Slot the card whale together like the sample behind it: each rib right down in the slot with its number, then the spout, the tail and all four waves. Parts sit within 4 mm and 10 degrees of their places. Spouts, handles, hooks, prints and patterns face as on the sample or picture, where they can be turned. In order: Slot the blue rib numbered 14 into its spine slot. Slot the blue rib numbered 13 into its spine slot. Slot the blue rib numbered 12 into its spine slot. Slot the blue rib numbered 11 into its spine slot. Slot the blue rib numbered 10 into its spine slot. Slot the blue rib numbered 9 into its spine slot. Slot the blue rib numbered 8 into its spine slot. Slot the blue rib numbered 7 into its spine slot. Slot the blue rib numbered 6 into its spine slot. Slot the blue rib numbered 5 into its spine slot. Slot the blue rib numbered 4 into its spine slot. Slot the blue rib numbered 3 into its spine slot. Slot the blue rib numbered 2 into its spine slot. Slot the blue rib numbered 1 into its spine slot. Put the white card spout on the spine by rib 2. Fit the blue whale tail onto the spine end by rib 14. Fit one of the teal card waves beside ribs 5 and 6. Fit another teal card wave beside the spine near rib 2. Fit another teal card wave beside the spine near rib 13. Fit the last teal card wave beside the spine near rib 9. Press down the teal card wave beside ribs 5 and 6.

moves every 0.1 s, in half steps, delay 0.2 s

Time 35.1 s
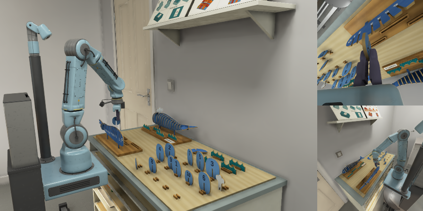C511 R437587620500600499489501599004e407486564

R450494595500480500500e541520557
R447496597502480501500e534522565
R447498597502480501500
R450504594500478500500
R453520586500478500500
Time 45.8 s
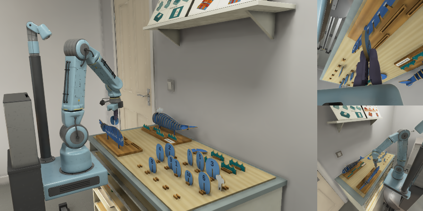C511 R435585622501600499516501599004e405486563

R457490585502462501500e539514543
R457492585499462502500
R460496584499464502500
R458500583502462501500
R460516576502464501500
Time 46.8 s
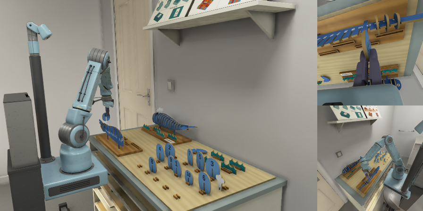C511 R414591663500600499452501588004e423497593

hold
hold
R501508496
R502514494500502500500
R501518496
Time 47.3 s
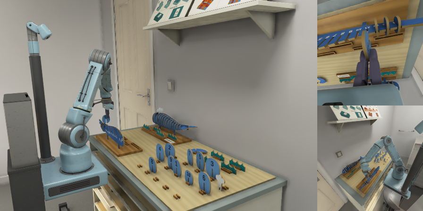C511 R414593663500600499451501587004e424499596

R501520498
R500528500
R500534500
R500532500
R500526500
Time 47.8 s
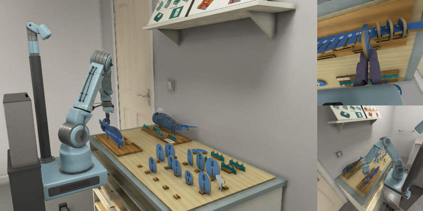C511 R414601662500600499452501587004e425501599

R500524500
R500528500e511512512
R501530498
R501528498
R499524498
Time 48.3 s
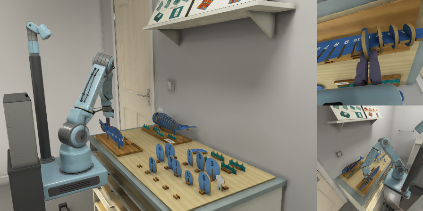C511 R414607662500600499452501588004e427503602

R500518500
R500512500
hold
hold
R500506500500500500507
R500502500500500500510
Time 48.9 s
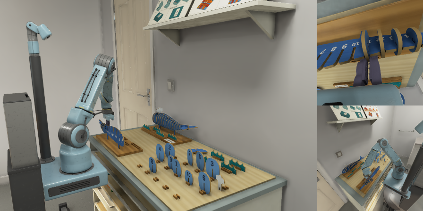C511 R414610662500600499452501588004e427505604

R500500500
hold
hold
hold
R499496502
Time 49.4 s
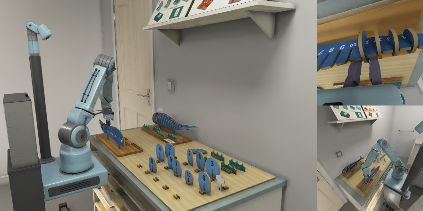C511 R414610662500600499452501588016e427505604

R499490504
R499474504
R499454502
R501436498500504500500
R507430492500510500500
R529438467499520502500
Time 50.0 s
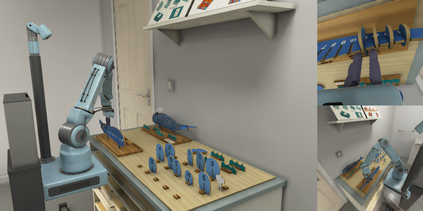C511 R414604663500600499452501588016e426503601

R548458439499528502503
R561480423500528500503
R564498419500524500500
R568506414499524502500
R568506414499524502500e498484445
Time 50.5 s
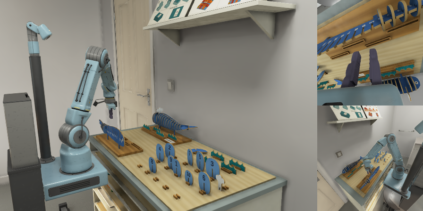C511 R423591651499600499469500595019e422494585

R568506414500524500500
R565508417500522500503
R566508416498522499500
R568506416498522499500
R566506416500522500500
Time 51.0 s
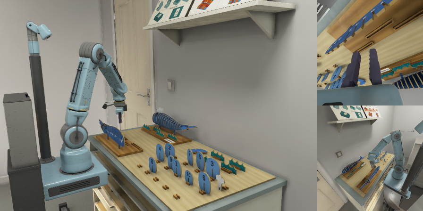C511 R441593628498600500491500600020e420490570

R566506416500522500500
R568508414500524500500
R568508416498522499500
R565508417498522501500
R566508416499524502500
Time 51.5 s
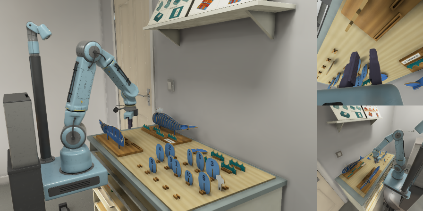C511 R460595605498600501513500599022e420488562

R565508417500524500500
R566508416501522498500
R566508414498522499500
R568508414498524499500
R565508417500524500500e543516469
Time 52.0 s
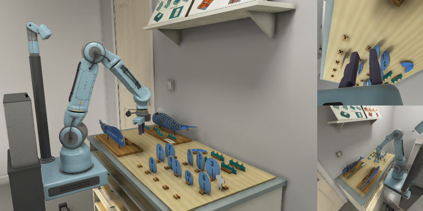C511 R478597582498600501534500594022e426490557

R566508414500524500500e547518464
R566510414500524500500
R564510419500524500500
R565510417500524500500
R565508417500524500500
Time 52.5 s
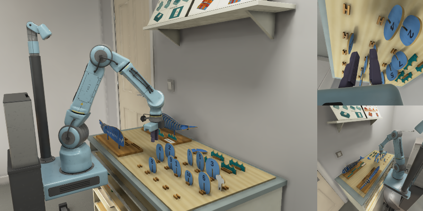C511 R496599559497600502554500584022e438494548

R565508417500524500500
R568510416500524500500
R566510416498524499500
R565512417498524499500
R561520425500524500500e548546460
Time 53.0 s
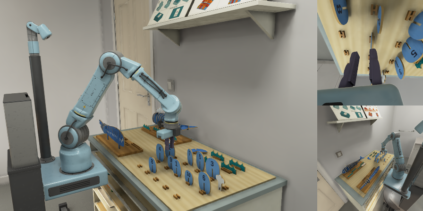C511 R517602534497600503574500567022e454504538

R558530428500524500500
R539536449500520500500
R521540471501514498500
R509526490501506498500
hold
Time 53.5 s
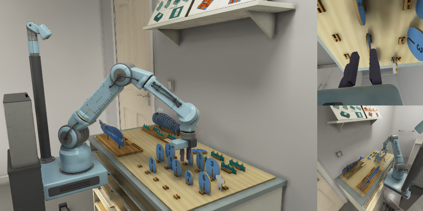C511 R530608516497600504586501552022e465515530

hold
hold
R496520499
R492540498500502500500
R490548497
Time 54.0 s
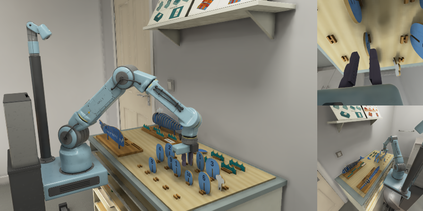C511 R532611515498600504587500549022e466517529

R492542498
R495528496
R497512497
R498504499
hold
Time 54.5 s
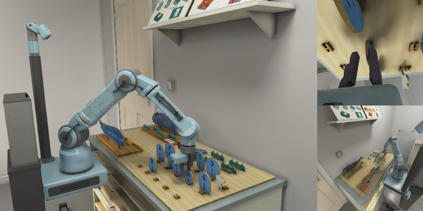C511 R530622514498600504588500548022e469520528

R500500500500500500478
hold
hold
hold
R500500500
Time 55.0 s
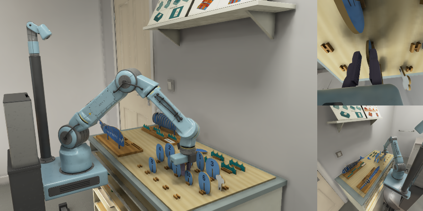C511 R530622514498600504588500548012e469520528

hold
R500496500
R500480500
R499458502500498500500
R494434506500492500500
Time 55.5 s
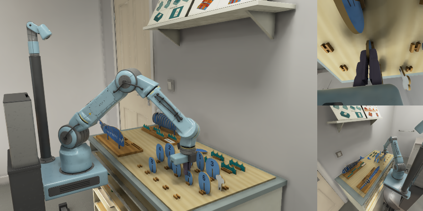C511 R530622514498600504588500548004e469520528

R486422517500484500500
R469426539500478500500
R450444560500474500500
R440460572500474500500e441448530
R434470578500476500500e441452530
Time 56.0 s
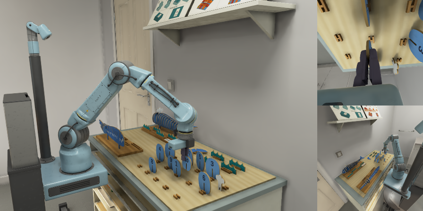C511 R526605519498600504582500558004e460510532

R434476580499478502500e441458534
R433476582499476502500
R434476580500476500500
R434478580500478500500
R434478578500478500500
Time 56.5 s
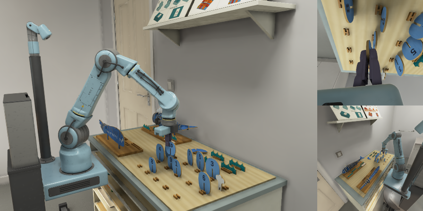C511 R508597539497600502566500575004e444498541

R436478579500476500500
R434480580500476500500
R434482580500478500500
R434480580502478501500
R434480580502476501500
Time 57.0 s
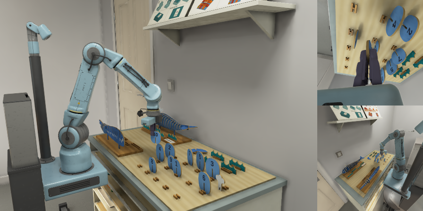C511 R490591561498600501548500588004e428490550

R434484578500476500500
R434486580500478500500
R433486582500476500500
R433486582500476500500
R433486582500476500500
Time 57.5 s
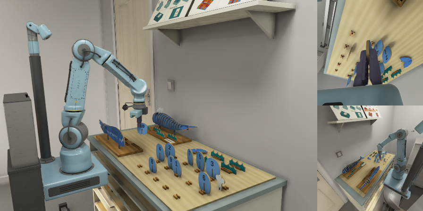C511 R471586583498600500528500596004e413487556

R434486580502476501500
R434488580502476501500
R433490582500476500500
R434492580500476500500
R432492584500476500500
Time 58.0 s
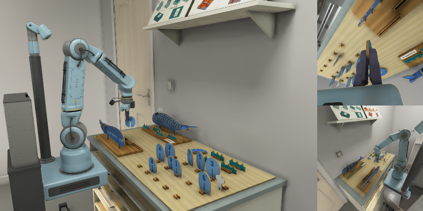C511 R452583605499600500505500600004e405486559

R433492582500476500500
R432494584502474501500
R433494582502476501500e535506530
R431494581500476500500e541510536
R434496580500476500500
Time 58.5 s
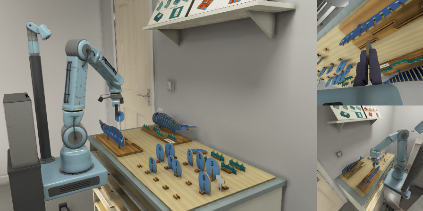C511 R434580627499600499481501598004e408487564

R434502580502474501500
R438522573502476501500
R448540561500478500500
R467550540500482500500
R484550518500488500500
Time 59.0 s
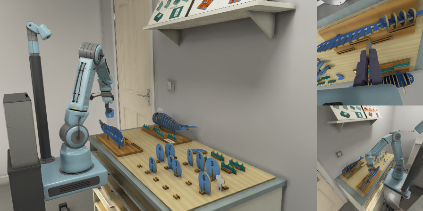C511 R415581649500600499459501591004e419491578

R495530503
R500510500
hold
hold
R502506492502500501500
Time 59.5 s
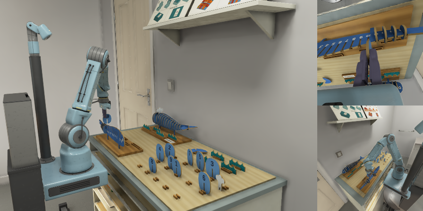C511 R411591654500600499451501587004e423495588

R504514489
R503518490
R501522496
R500532500
R500540500
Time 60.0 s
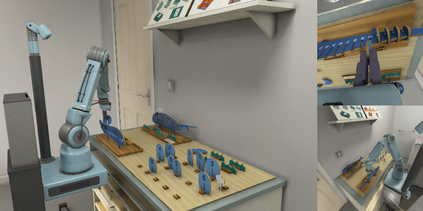C511 R411593652500600500451500587004e424495587

R500538500
R501528498
R501526498
R498528499e513512519
R500532500
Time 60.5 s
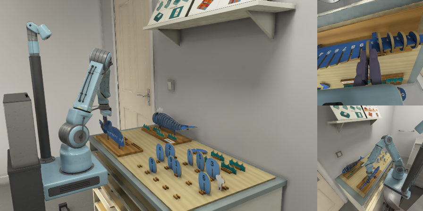C511 R412602652500600500451500587004e426498592

R500532500500500500500
R500526500
R500518500
R501512498
hold
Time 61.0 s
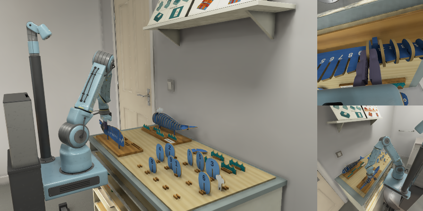C511 R411610652500600500451500587004e428501598

hold
R500506500498500499507
R500500500498500499510
hold
hold
hold
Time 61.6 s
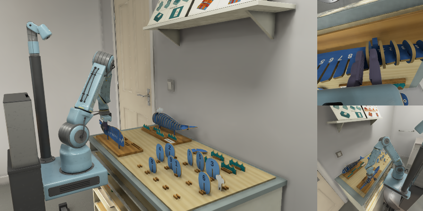C511 R411610652500600499451501587016e428501598

hold
R499496502
R499490504
R499472502
R500454500
R502436499502504501500
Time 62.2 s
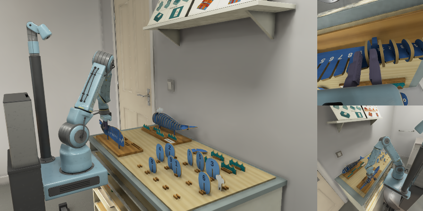C511 R411609653500600500451501587016e427501597

R508428494502510501500
R530440471500522500500
R553460449500532500503
R571484434500534500500
R577500427500532500504
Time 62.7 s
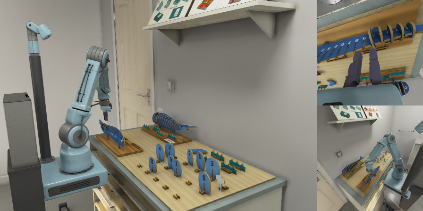C511 R414593650500600500459500591016e422494585

R578508423499530498500
R578510422499530498500
R578510422500530500500
R578508423500530500500
R578508423499530498500
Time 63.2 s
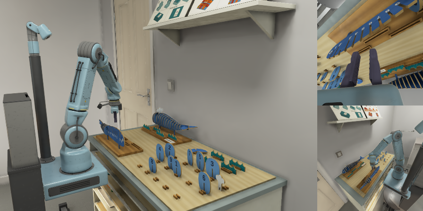C511 R434592630501600500488500599020e418489570

R575510425499530498503e512500474
R578510423501530498500
R580510422500532500500
R577510427498530499500
R577510425499530498500
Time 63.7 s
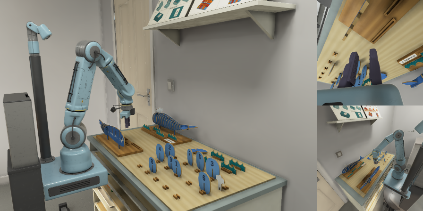C511 R456595609502600500517500599023e419488562

R578510422499532498500
R576510423498532499500
R578512423498532499500
R575510425499530498500
R576510423499532498500
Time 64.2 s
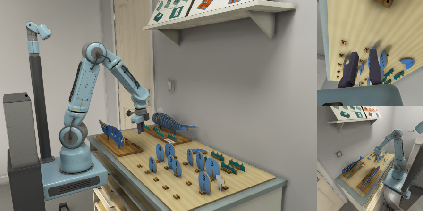C511 R478598589502600499546500589023e428490558

R578512422498532499500e549520471
R577512425498532499500
R577512425499532498500
R574520429499532498500
R567530433501530498500
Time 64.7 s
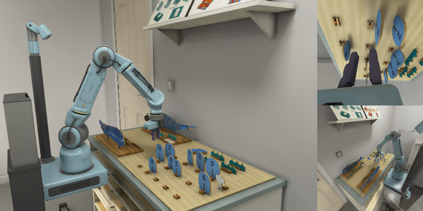C511 R499600568502600497570501572023e440495551

R545538455500524500500
R525540474498518499500
R511526491
R502508499
hold
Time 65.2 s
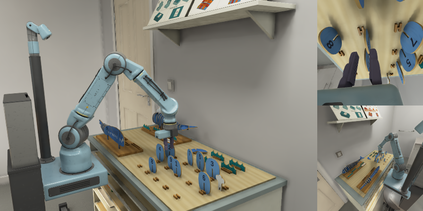C511 R514609553502600496586500552023e454503547

R500500500
R500502500
R494520498
R490540497
R490548497
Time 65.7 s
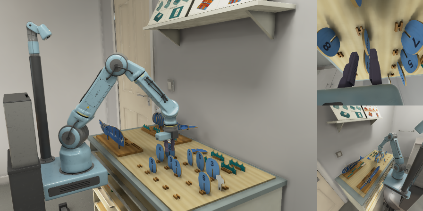C511 R514611553502600496586500551023e454504547

R492542498
R494528498
R498512499
R498504499
hold
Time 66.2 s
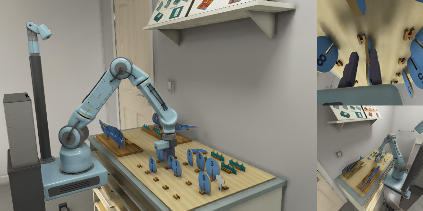C511 R512621552502600496586500551023e459507547

hold
R500500500502500501477
hold
hold
hold
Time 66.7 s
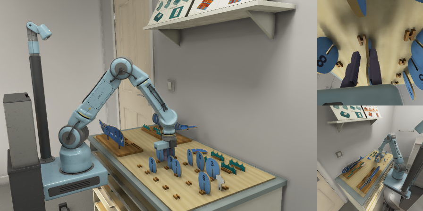C511 R512621552502600497586500551014e460508547

hold
hold
R500496500
R500478500
R499458504500498500500e475480494
R485442516500486500500e457468497
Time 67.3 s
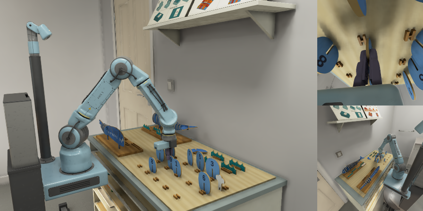C511 R512621552502600497586500551004e460507547

R467434532500472500500e442460505
R448440553500466500500e437460514
R436456566499468502500
R430466573501470502500
R425470573501470502500
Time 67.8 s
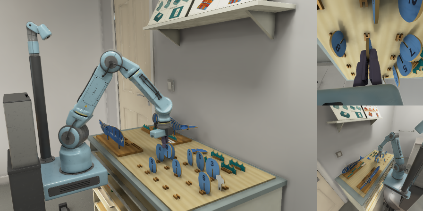C511 R503605561503600497574500568004e444497549

R428472572501470502500
R428472572502470501500
R428474572502470501500
R427476574499470502500
R427476574499470502500
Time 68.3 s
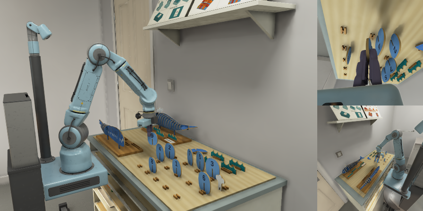C511 R485597579503600498554500584004e430491554

R425476573501468502500
R425480573501468502500
R427482574502470501500
R427482576502470501500
R425484575499468502500
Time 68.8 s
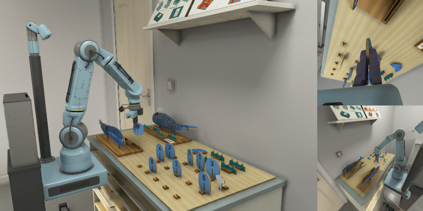C511 R462591601502600499524501597004e415487560

R424486577499466502500
R425486575501468502500
R425488573501468502500
R427492576499468502500e517506520
R424492577500466500500e525508527
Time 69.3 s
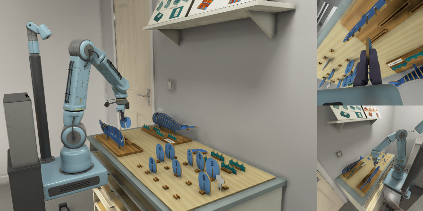C511 R443587619501600499496501600004e411487563

R427492574502468501500
R428496572501468502500
R431504569499466502500
R446516553499472502500
R465524531500480500500
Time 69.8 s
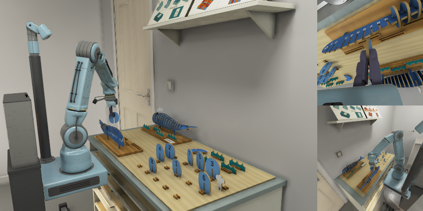C511 R423585639500600500466501594004e417489572

R485516514502488501500
R496506505
R502500501500500500500
hold
hold
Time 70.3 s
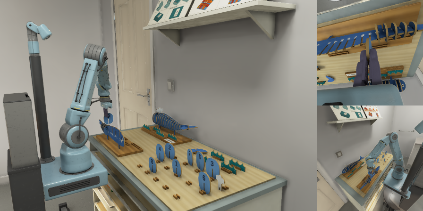C511 R414588648500600500450500587004e422492580

R499518498
R497538495
R499548498
R499548498
R501540498
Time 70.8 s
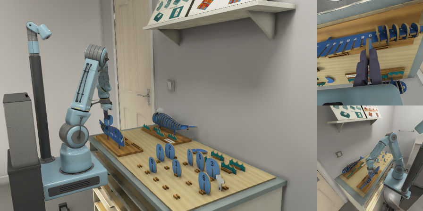C511 R414592647500600499450501587004e423493582

R501532498
R500528500
R500530500e517514520
R501532498
R501532498
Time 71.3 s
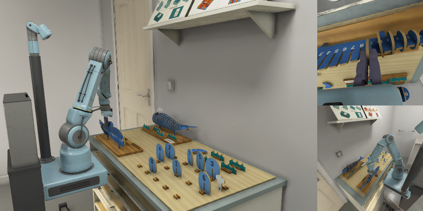C511 R414602647500600500450500587004e426497589

R498528499
R499526498
R501524498
R501514498
hold
